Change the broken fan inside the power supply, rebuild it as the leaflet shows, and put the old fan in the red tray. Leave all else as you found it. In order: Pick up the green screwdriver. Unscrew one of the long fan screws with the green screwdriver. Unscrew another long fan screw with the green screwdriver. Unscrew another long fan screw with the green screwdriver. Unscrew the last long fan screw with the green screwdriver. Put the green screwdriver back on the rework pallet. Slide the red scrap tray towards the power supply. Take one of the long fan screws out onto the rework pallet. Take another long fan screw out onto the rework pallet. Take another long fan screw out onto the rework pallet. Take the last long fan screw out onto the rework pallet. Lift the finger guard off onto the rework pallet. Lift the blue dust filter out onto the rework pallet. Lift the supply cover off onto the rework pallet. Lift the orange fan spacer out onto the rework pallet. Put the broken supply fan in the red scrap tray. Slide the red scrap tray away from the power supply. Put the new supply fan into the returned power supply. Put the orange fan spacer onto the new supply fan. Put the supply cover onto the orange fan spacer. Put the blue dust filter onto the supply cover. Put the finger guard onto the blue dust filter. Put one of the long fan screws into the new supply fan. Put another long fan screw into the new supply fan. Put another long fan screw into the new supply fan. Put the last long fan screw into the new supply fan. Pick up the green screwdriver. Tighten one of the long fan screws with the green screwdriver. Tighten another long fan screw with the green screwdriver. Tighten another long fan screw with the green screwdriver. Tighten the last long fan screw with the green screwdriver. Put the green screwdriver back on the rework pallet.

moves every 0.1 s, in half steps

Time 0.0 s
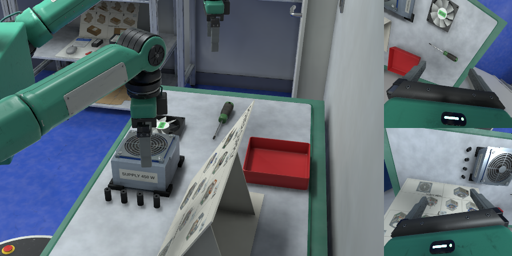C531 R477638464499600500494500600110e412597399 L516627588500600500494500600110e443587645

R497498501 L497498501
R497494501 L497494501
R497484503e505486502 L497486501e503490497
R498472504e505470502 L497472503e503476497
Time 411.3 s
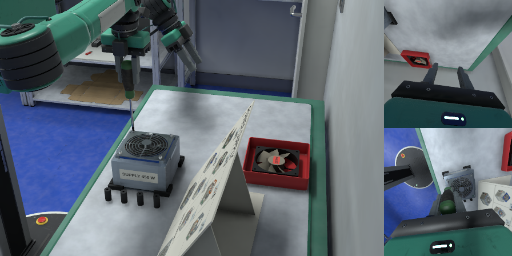C531 R461633534500600501593500463029e430578446 L505647591555582483530500595050e469593693

R500502496498608499500e499486502
R500502496500610500500
R500502496499610502500e498480504
R499502497499608502500
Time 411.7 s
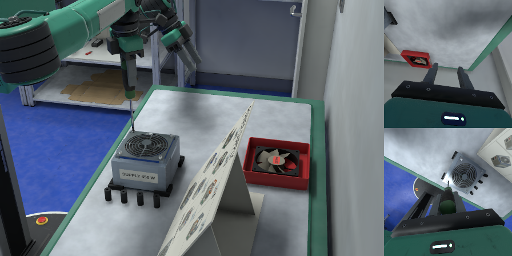C531 R461633534500600501536501407029e429574446 L505647591555582483530500595050e469593693

R497502497497608501500
R497502497500608500500
R497502497500608500500e497482503
R497502497500608500500
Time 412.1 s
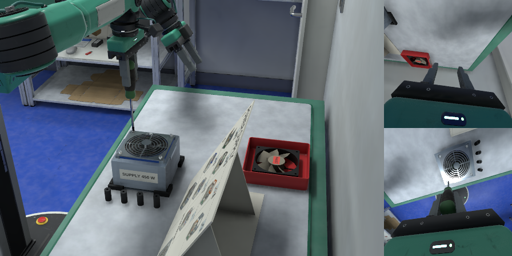C531 R461633533501600500466501406029e428570447 L505647591555582483530500595050e469593693

R497502497500608500500e496478505
R497502497500602500500
R497502497500562500500
R497502497500522500500
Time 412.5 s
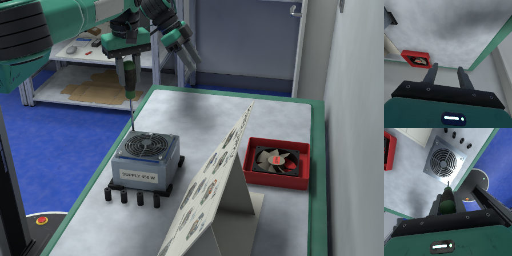C531 R461633533501600500411501455029e427566447 L505647591555582483530500595050e469593693

hold
R498502499
hold
R498496499
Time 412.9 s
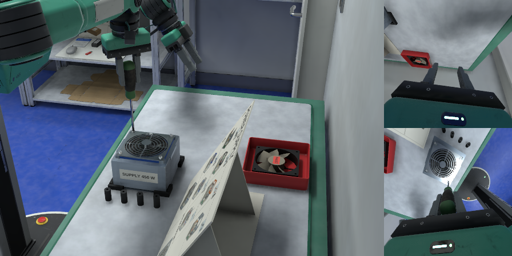C531 R461633533500600500409500459029e427566447 L505647591555582483530500595050e469593693

R498490499500492500500
R498490499498454499500
R498494499498414499500
R499498502500396500500e506516501
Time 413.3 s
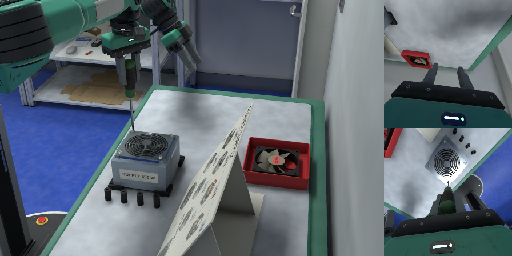C531 R461632533500600500428500431029e427568447 L505647591555582483530500595050e469593693

R498498504500394500500
R498498504498392499500
R497498503498392499500
R497498503500392500500
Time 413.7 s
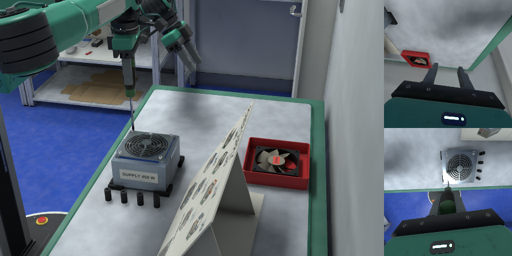C531 R462632533500600500492500400029e429572447 L505647591555582483530500595050e469593693

R497498503500394500500
R496498500498394499500e505514502
R495498502498394499500
R495498502500394500500
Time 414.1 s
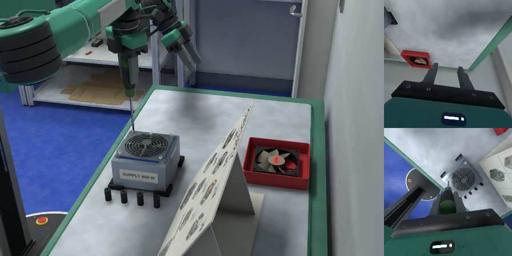C531 R461632534501600500574499433029e430576447 L505647591555582483530500595050e469593693

R496498500500392500500
R495498498498394499500e503514499
R494498499498392499500
R494498499497392501500
